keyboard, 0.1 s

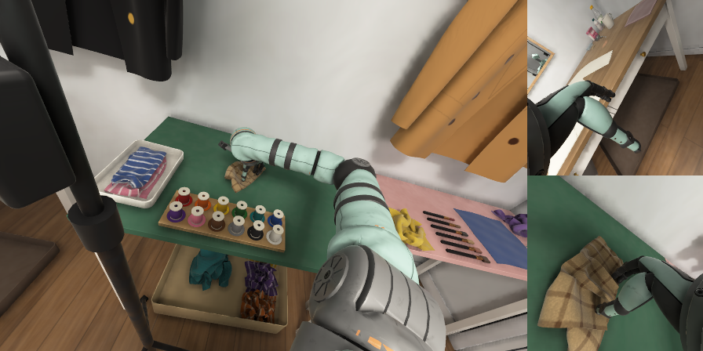R 80 481 564, 0 100 0, 62 0 78, 53, tips 13 6 105, 18 71 106, 3 72 105. L -540 329 31, 0 100 0, 89 0 -46, 81, tips 13 10 103, 18 -89 104, 3 -89 105. Base. Head -55 30. Camera 497, 17 63 76, 97 -26 0

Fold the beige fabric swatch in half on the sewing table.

R> f1
